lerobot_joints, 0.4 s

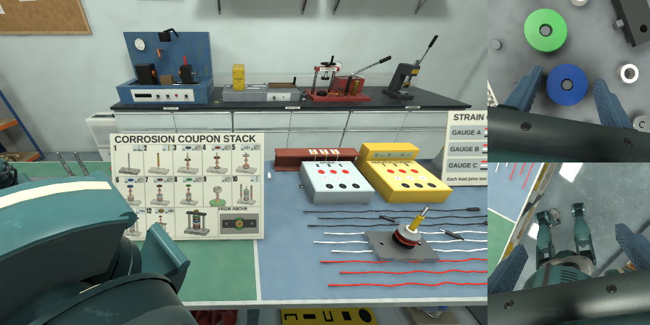R joints 132 30 -81 93 -48 115 -104, 335 -110 449, 0 0 -100, 0 -100 0, 110. L joints 106 120 -117 36 -97 48 24, -87 898 29, -10 49 -87, 98 19 -1, 64. Torso joints 395. Base. Head 44 34. Camera 93 61 501, 60 57 -56, 69 -72 0
{"right_j1.pos": 132.2, "right_j2.pos": 29.7, "right_j3.pos": -80.8, "right_j4.pos": 92.7, "right_j5.pos": -48.3, "right_j6.pos": 114.8, "right_j7.pos": -104.3, "right_grip.pos": 100, "left_j1.pos": 106.2, "left_j2.pos": 120.2, "left_j3.pos": -117.4, "left_j4.pos": 36.2, "left_j5.pos": -96.8, "left_j6.pos": 48.0, "left_j7.pos": 24.4, "left_grip.pos": 58, "t1.pos": 394.6, "forward.pos": 0.0, "left.pos": 0.0, "turn_left.pos": 0.0, "pan.pos": 43.9, "tilt.pos": 34.1}

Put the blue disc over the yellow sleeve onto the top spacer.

{"right_j1.pos": 132.2, "right_j2.pos": 29.7, "right_j3.pos": -80.8, "right_j4.pos": 92.7, "right_j5.pos": -48.3, "right_j6.pos": 114.8, "right_j7.pos": -104.3, "right_grip.pos": 100, "left_j1.pos": 106.2, "left_j2.pos": 120.2, "left_j3.pos": -117.4, "left_j4.pos": 36.2, "left_j5.pos": -96.8, "left_j6.pos": 48.0, "left_j7.pos": 24.4, "left_grip.pos": 36, "t1.pos": 394.6, "forward.pos": -0.2, "left.pos": 0.2, "turn_left.pos": 0.0, "pan.pos": 43.9, "tilt.pos": 34.1}
